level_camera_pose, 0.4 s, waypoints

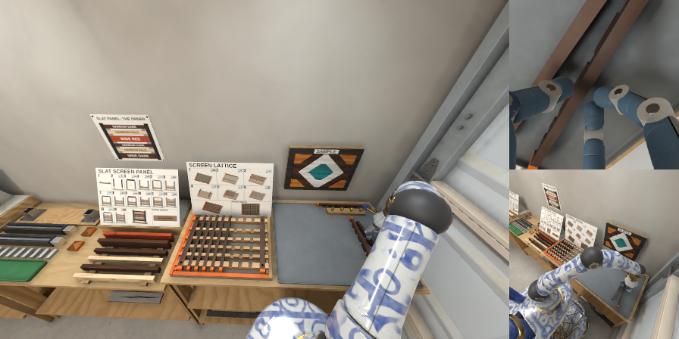R 541 695 431, 1 100 0, 100 -1 9, 14, tips 0 -28 146, 7 4 147, -8 4 147. Base. Camera 748, 0 60 80, 100 0 0
R635674358501600500600499509014t500500500i500500500m500500500 B500500500

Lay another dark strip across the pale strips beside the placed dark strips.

R635679358501600500600499509014i500500501
